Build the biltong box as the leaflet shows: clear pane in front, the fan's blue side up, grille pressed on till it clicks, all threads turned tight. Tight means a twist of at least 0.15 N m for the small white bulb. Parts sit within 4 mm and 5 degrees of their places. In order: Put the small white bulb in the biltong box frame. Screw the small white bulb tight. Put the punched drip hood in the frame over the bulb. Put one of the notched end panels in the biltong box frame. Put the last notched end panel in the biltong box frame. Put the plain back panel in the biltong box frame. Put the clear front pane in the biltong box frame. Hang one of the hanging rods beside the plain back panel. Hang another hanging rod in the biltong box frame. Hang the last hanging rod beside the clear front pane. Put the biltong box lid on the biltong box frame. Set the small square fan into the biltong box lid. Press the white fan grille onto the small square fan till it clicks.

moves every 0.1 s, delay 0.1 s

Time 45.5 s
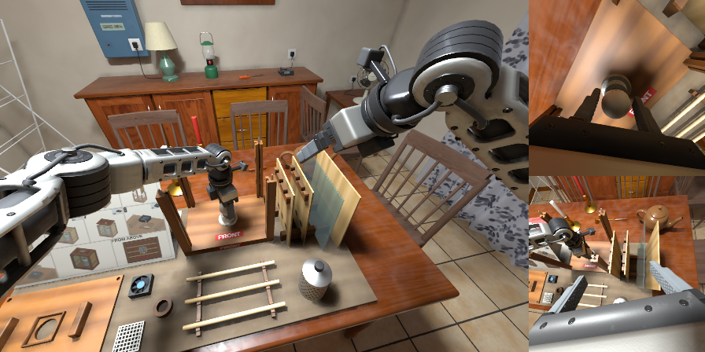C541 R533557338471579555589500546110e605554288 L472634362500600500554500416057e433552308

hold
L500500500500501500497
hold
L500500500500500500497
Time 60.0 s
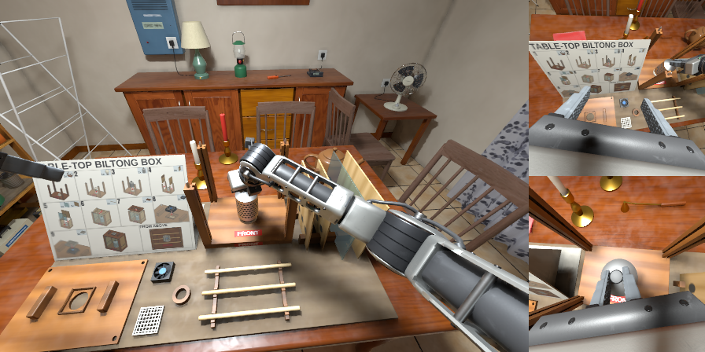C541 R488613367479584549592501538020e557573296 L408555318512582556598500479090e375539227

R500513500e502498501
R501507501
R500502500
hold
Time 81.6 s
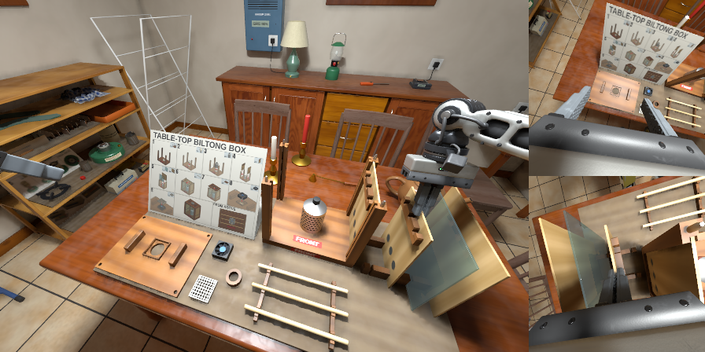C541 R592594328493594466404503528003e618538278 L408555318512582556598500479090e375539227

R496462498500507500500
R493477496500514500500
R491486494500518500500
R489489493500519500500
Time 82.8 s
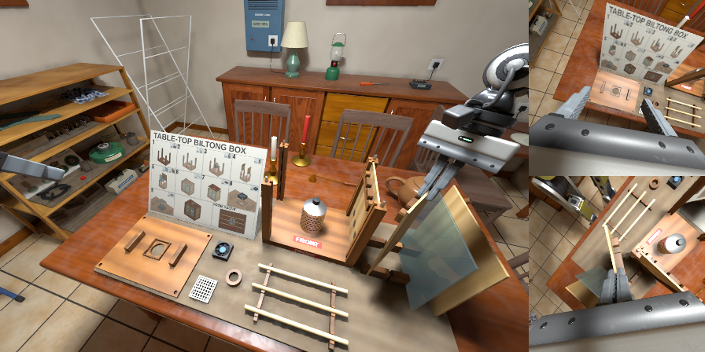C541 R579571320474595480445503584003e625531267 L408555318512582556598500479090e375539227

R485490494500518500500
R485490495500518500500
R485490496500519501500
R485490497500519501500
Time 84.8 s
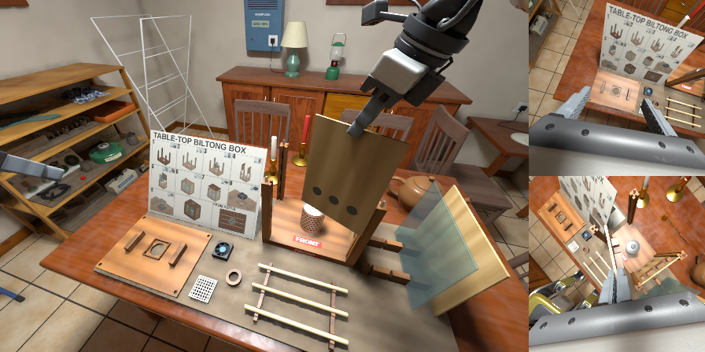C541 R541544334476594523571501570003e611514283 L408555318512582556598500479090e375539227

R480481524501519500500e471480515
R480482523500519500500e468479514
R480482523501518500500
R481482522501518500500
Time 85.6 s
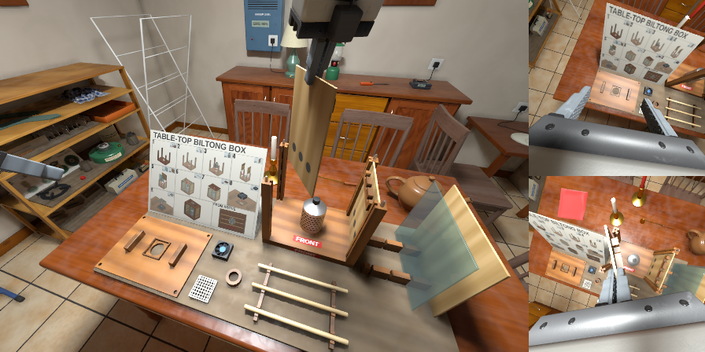C541 R524528354493594532598500521003e582499294 L408555318512582556598500479090e375539227

R484485520501518500500
R484486519501519500500
R485488518501519500500
R486491516501518500500
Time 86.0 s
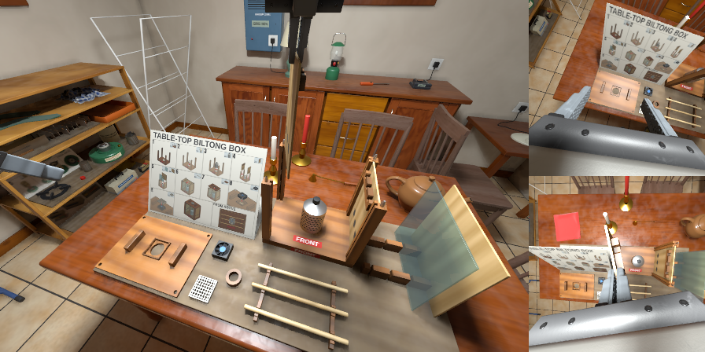C541 R517522362502594534600500493003e564496296 L408555318512582556598500479090e375539227

R490501511501514500500
R495509507501510500500
R499509504500506500500
hold
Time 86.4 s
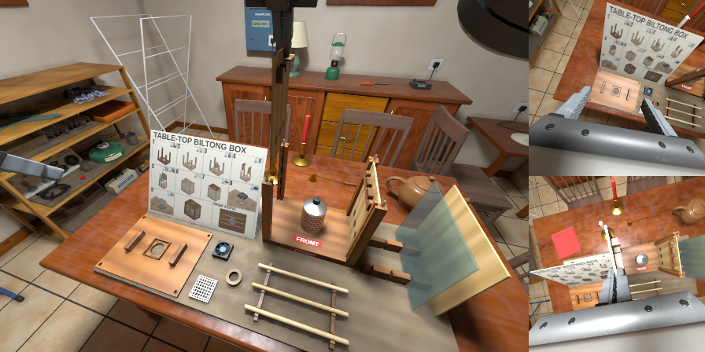C541 R512522367510594533596500471003e548497297 L408555318512582556598500479090e375539227

hold
hold
R500503498
R499508497
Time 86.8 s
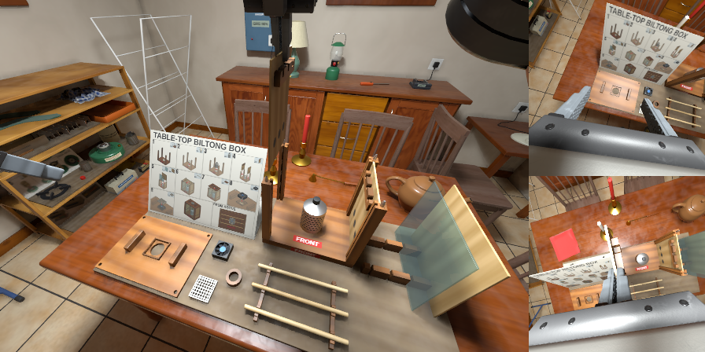C541 R512523367510594533595500470003e549497297 L408555318512582556598500479090e375539227

R499511498
R500511499
R500509500
R500507500
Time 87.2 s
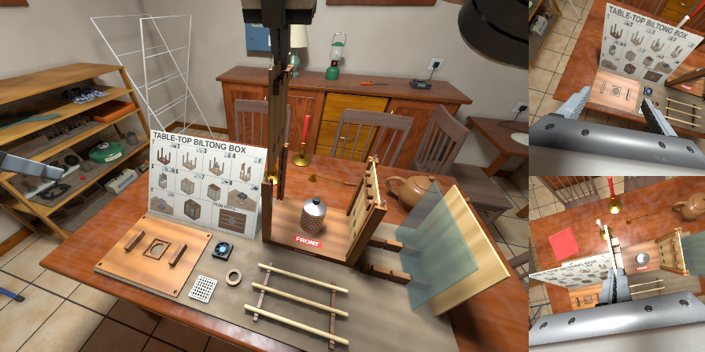C541 R512527367510594533595500470003e552498298 L408555318513582556598500479090e375539227

R500506500
R500505500
R500503500
R500501500
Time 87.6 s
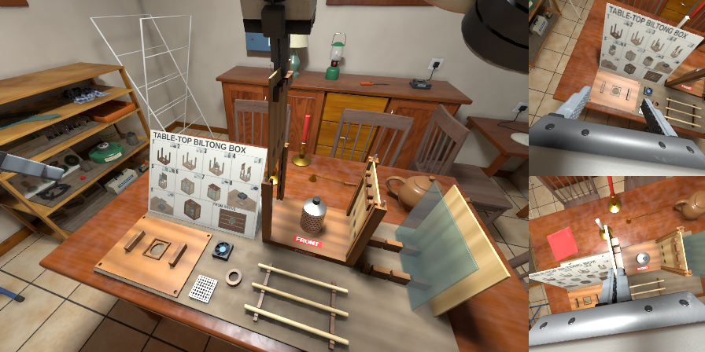C541 R512530367510594533595500470003e553499298 L408555318512582556598500479090e375539227

hold
hold
R500514500
R500528500
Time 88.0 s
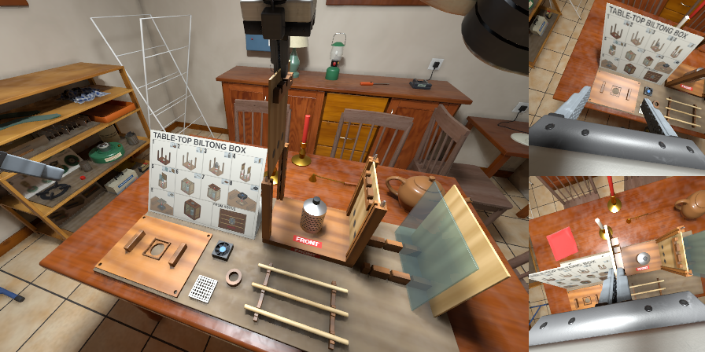C541 R512532367510594533595500470003e555500299 L408555318512582556598500479090e375539227

R501536501
R501538501
R500542500
R500544500
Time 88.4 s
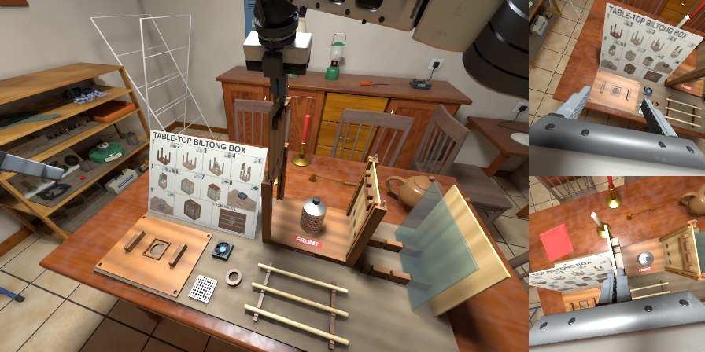C541 R512549367510594533595500470003e560507302 L408555318513582556598500479090e375539227

R500547500
R501549500
R501550501
R500549501
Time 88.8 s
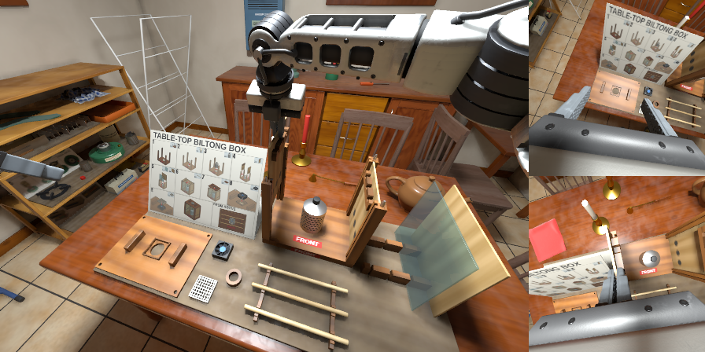C541 R512570367510594533595500470003e563516305 L408555318512582556598500479090e375539227

R500544501
R501537501
R501526501
R501517501
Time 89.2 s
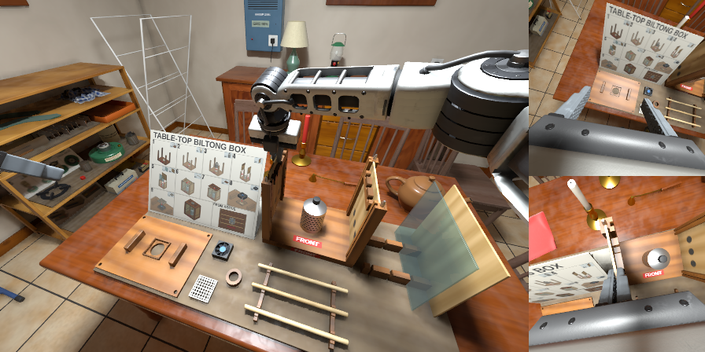C541 R512586367510594533595500470003e564524306 L408555318512582556598500479090e375539227

R501509501
hold
hold
R501501501500500500523
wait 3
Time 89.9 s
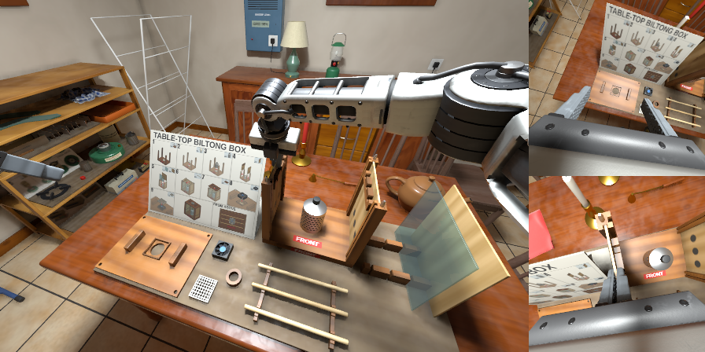C541 R512588367510594533595500470003e563525307 L408555318512582556598500479090e375539227

hold
hold
R500488499
R503468498
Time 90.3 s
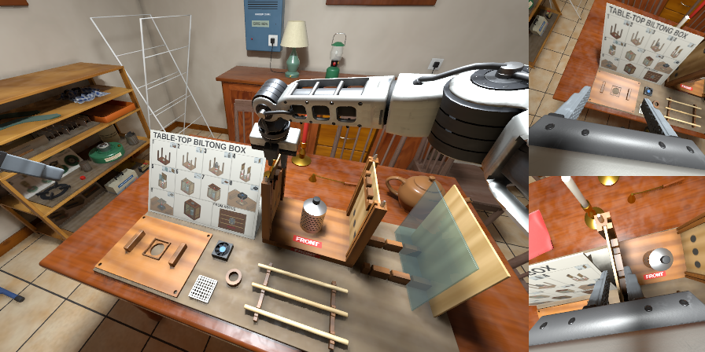C541 R512588367510594532595500470026e564525306 L408555318512582556598500479090e375539227

R514463493501500499500e517476494
R530477484503500499500e535478491
R543491479504501499500
R548498477504501498500
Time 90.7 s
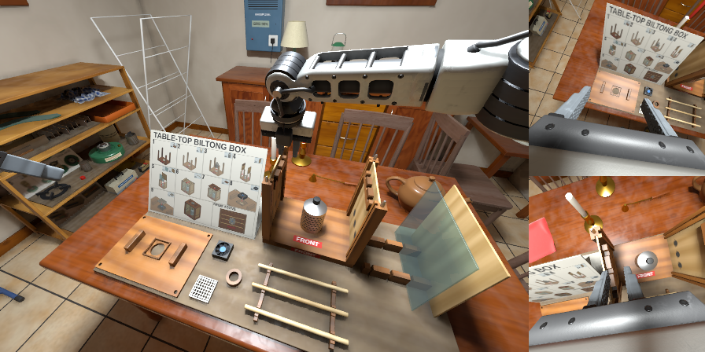C541 R524576362511592537595501470026e578515302 L408555318513582556598500478090e375539227

R547500477503500498500
R546502477503500498500
R547503477503501499503
R547504476503501499500
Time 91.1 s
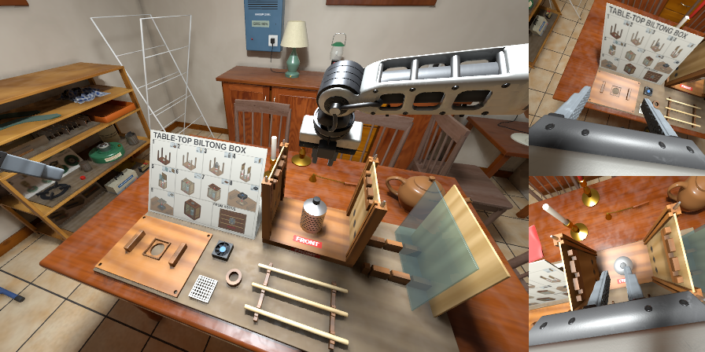C541 R542576353513590541595500469026e593514296 L408555318513582556598500478090e375539227

R547503477503500498500e540501469
R546503477503500498500e539502465
R546502477504501498500e537506462
R546501476505501498500e536511458
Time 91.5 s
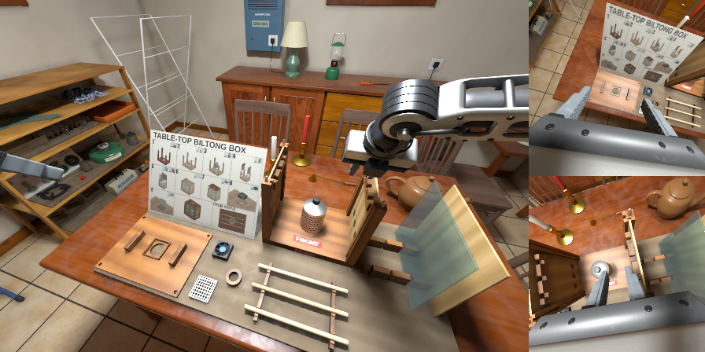C541 R564578342516587547595500469029e616516278 L408555318513582556598500478090e375539227

R546499477505501498500e535514453
R546499477505501498500e530515450
R547499477505501498500
R546498477505501498500
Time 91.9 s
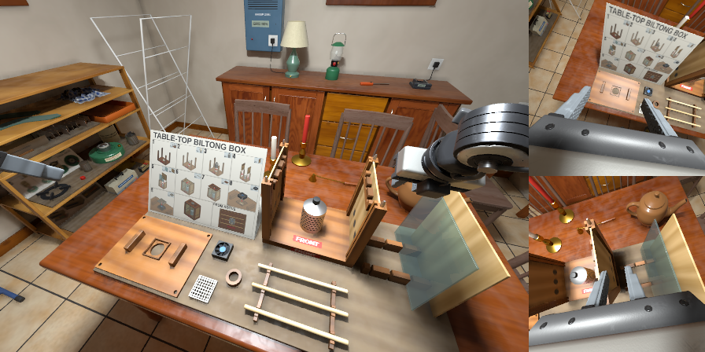C541 R582577333518583553595500468029e626521262 L408555318513582556598500478090e375539227

R546499477505501498500
R547500477505501498500
R547500477505501498500
R546500476505501497500
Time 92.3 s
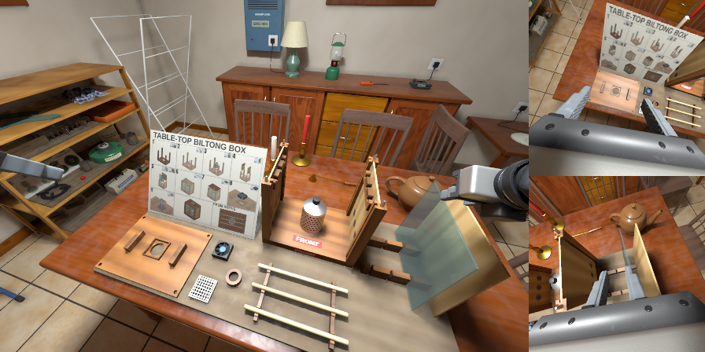C541 R602577323520578559594500467029e634533236 L408555318513582556598500478090e375539227

R546503476505502497500e489532443
R546507477505502498500e484530448
R535507483504501498500e485521463
R517504492e493508482
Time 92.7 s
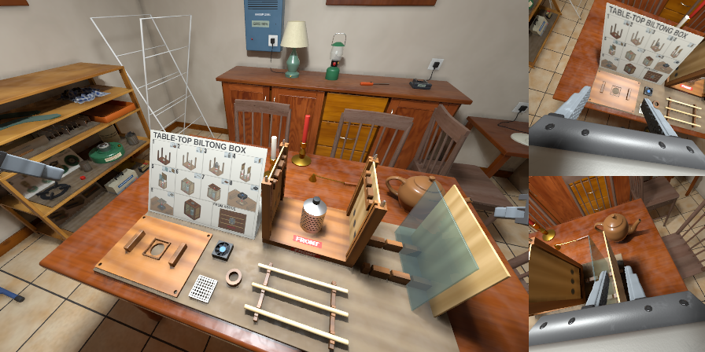C541 R623579312524572565594500465029e628549208 L408555318513582556598500478090e375539227

hold
hold
R500500500
B500500501
R500500500 B500500504
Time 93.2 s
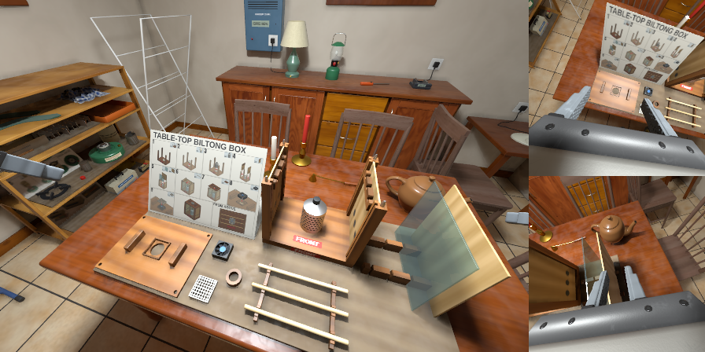C541 R624579312525572565594499465029e628549207 L408555318512582556598500479090e375539227

B500500505
hold
hold
hold
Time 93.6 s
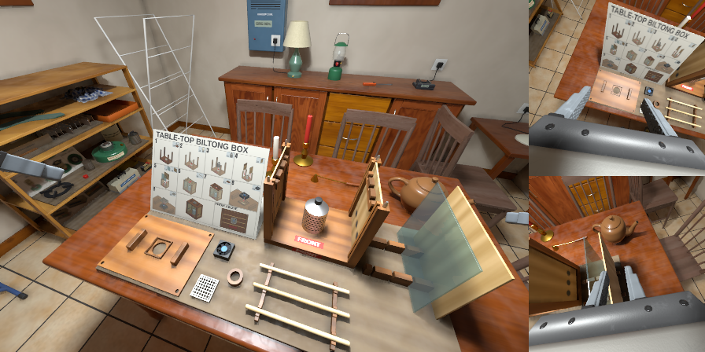C541 R624579312525572565594499465029e628549207 L408555318512582556598500479090e375539227

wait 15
R496504505500499500500
R491508511500497500500
R489510514500496501500
R490510513500497501500
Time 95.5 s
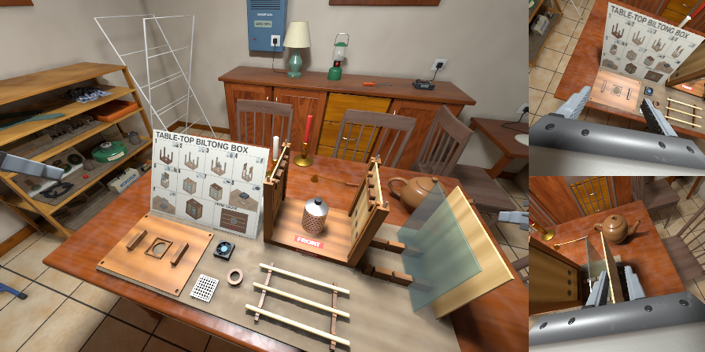C541 R622581315523572565595499468029e629547211 L408555318512582556598500479090e375539227

R492511509500498500500
R495513506501498500500
R498517503
R499520501500500500500
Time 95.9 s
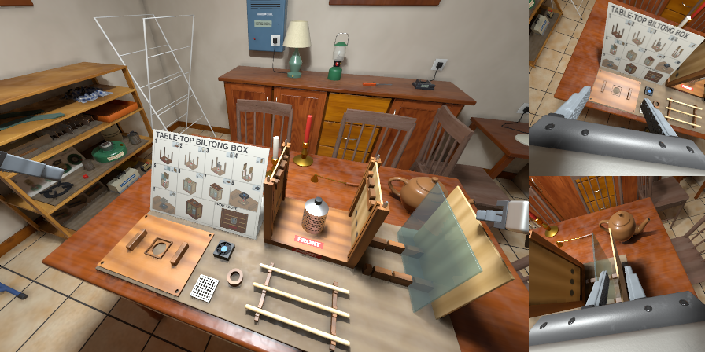C541 R619587319520572567596500471029e631545214 L408555318512582556598500479090e375539227

R500521500e502493504
R500520500e502492506
R500513499e502493502
Re500499501
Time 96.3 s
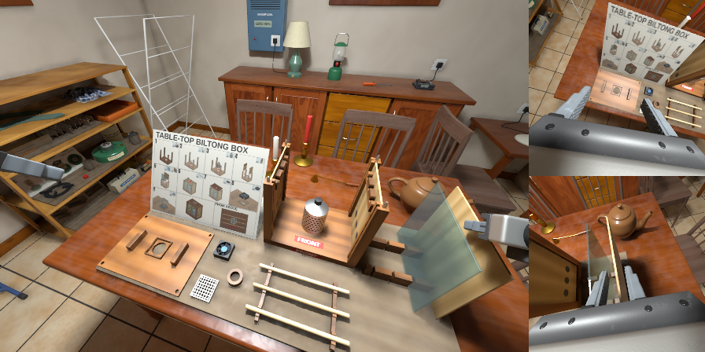C541 R619595319521572566595500470029e631543216 L408555318512582556598500479090e375539227

hold
R500499500500500500471
R500500500
hold
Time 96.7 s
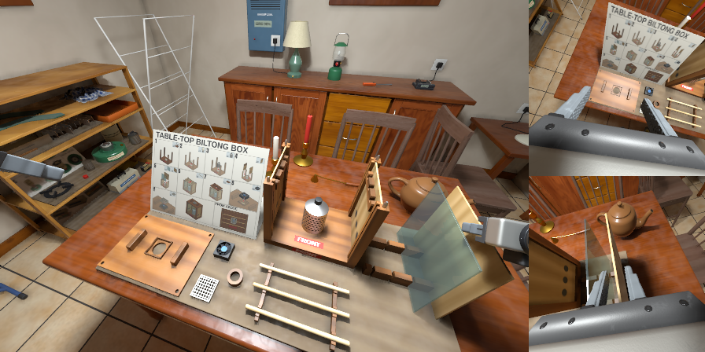C541 R619596319521572566596500470017e631542216 L408555318512582556598500479090e375539227

hold
R500497500
R500478500
R500457501
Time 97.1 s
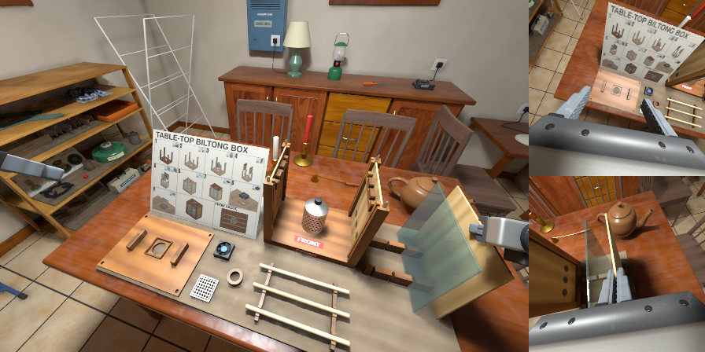C541 R619595319521572566595500470003e631542216 L408555318512582556598500479090e375539227

R500447501500497500500
R501446501501494500500
R503447502501493500500e500503501
R505448503501492500500e501502508
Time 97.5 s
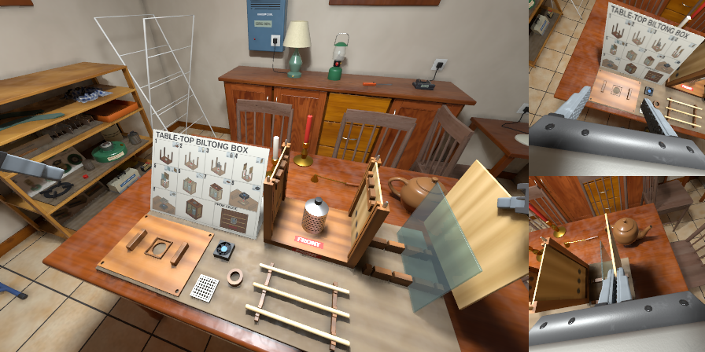C541 R619572319516572567597500476003e631542214 L408555318512582556598500479090e375539227

R505447506501491499500e503497514
R507448507501491499500e504493518
R508449509500490500500
R508450512500489500500
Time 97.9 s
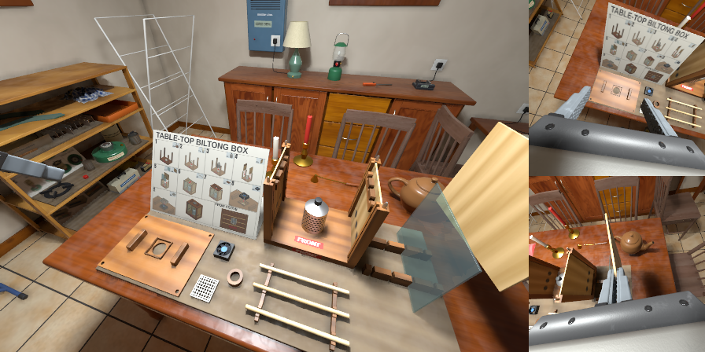C541 R622547322506573569600500491003e633540221 L408555318512582556598500479090e375539227

R506452518501487500500
R502455523501485500500
R494460527501483500500
R485466531501483499500
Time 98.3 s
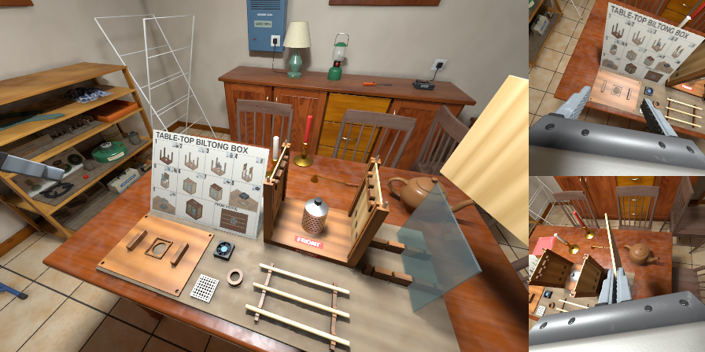C541 R623530329492572568599501511003e634533231 L408555318512582556598500479090e375539227

R477474533501483499500
R470479533501482500500
R465483533501482500500
R462486533500482500500
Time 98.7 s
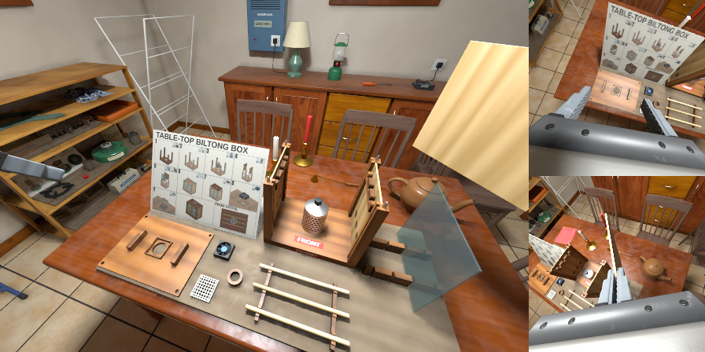C541 R610518345472572563591500540003e630520251 L408555318512582556598500479090e375539227

R460489533500482500500
R458491532501483500500e479481538
R457493530501483500500
R456494528501483500500
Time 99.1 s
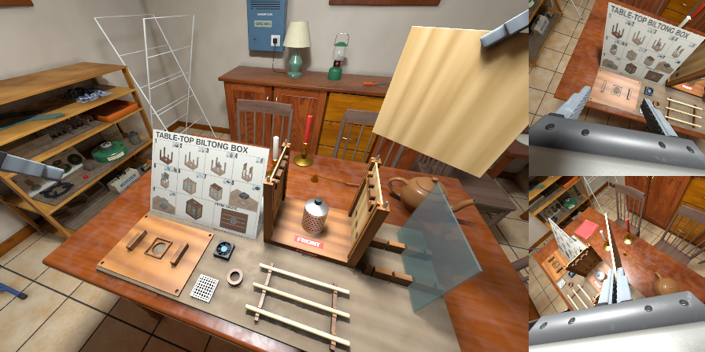C541 R594514358458572555579500561003e624513264 L408555318512582556598500479090e375539227

R455498527500482500500
R454500525500482500500
R453502523501482500500
R453505520501483500500
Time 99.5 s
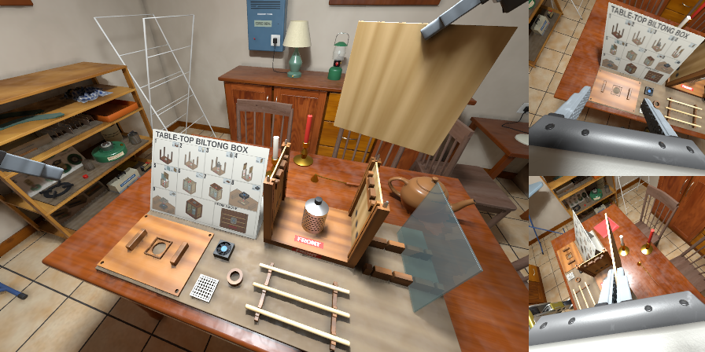C541 R572514370443572540557500582003e606508285 L408555318512582556598500479090e375539227

R453508518500483500500
R456512515500483500500
R466520510500486500500
R479524506500490500500
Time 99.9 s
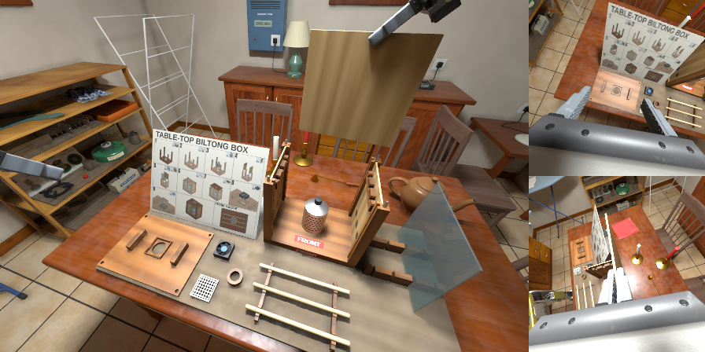C541 R555518376435572526537500593003e591508295 L408555318512582556598500479090e375539227

R492516502500495500500
hold
hold
hold
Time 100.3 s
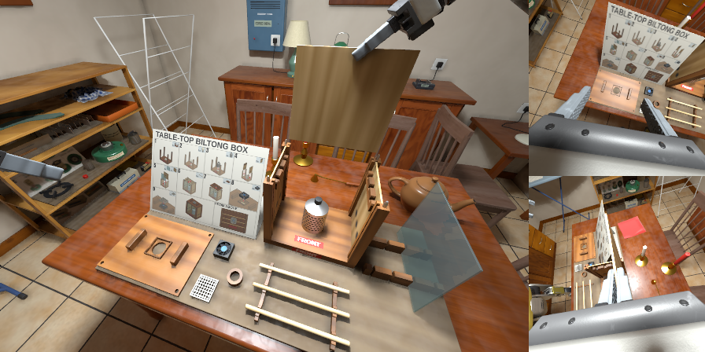C541 R551524377434572521531500595003e586511298 L408555318512582556598500479090e375539227

R501503501
R501507501
R500510500
R500510500
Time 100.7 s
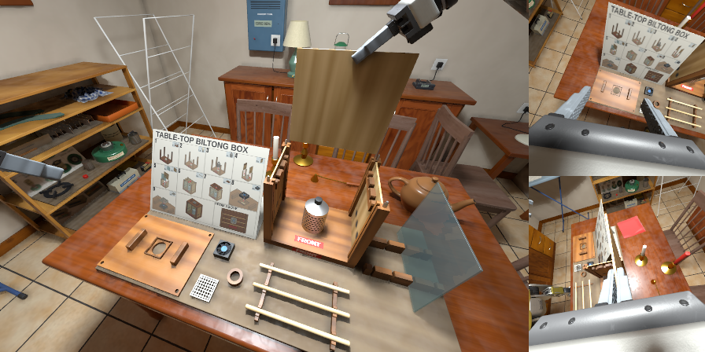C541 R551526377434572521531500595003e587512298 L408555318512582556598500479090e375539227

R500509500
R500507500
R500506500
R500505500
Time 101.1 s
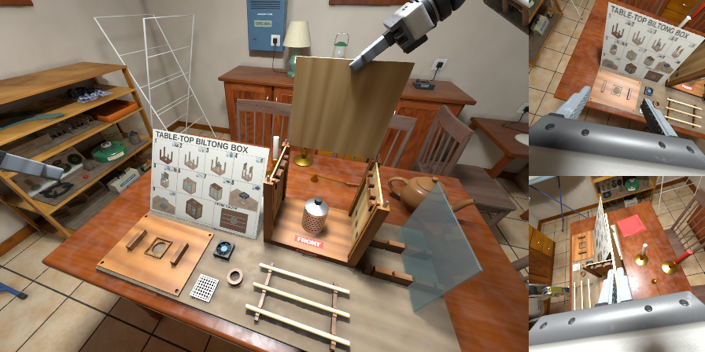C541 R551530377434572521531500595003e590514298 L408555318512582556598500479090e375539227

R500503500
hold
hold
R500514499
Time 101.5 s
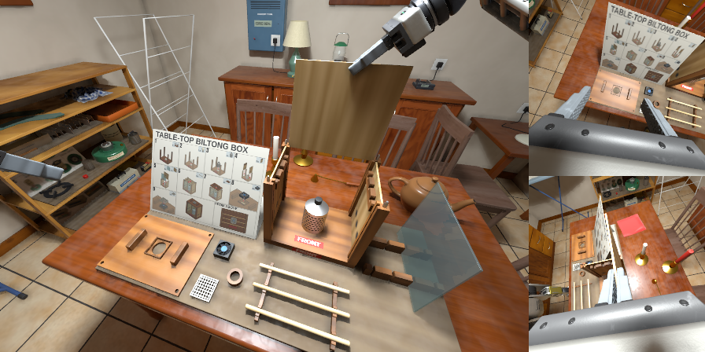C541 R551531377434572521531500595003e591515297 L408555318512582556598500479090e375539227

R501528499
R501536500
R501537500501499501500e515517494
R500541499
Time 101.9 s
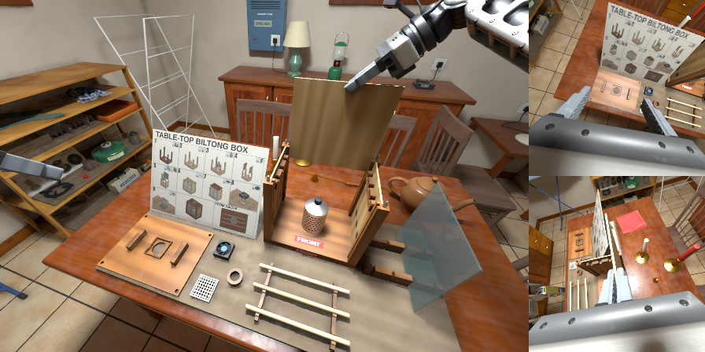C541 R551543377434572522531500595003e596521296 L408555318512582556598500479090e374539227

R501545499500500500500
R500549500
R500549500
R500549500
